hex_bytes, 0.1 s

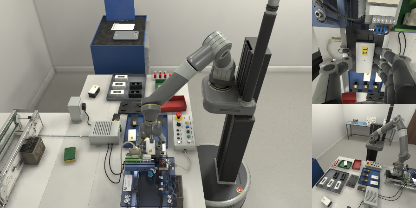R -31 1060 931, -2 100 0, -100 -2 0, 47, tips 0 -35 177, 30 38 180, 0 36 180, -30 39 181. Base. Camera 1256, 0 64 77, 100 0 0

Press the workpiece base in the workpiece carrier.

7FD8018048008008000C98007327D28008E57968008D17E38008DE793800800800
